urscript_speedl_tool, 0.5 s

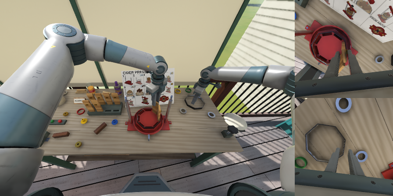R 369 583 520, 0 100 0, -65 0 -76, 28. L 53 483 422, 0 100 0, 69 0 72, 26. Base. Head -1 46. Camera 664, 0 72 69, 100 0 0

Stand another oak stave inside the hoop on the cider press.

speedl(in_tool([0.001, 0.000, 0.000, 0.00, 0.00, 0.00]), a=5) # right
rq_move(200) # right
speedl(in_tool([0.069, -0.055, -0.153, 0.01, 0.01, 0.49]), a=5) # left
rq_move(203) # left
set_base([0.000, 0.000, 0.000])
set_head([0.00, 0.00])
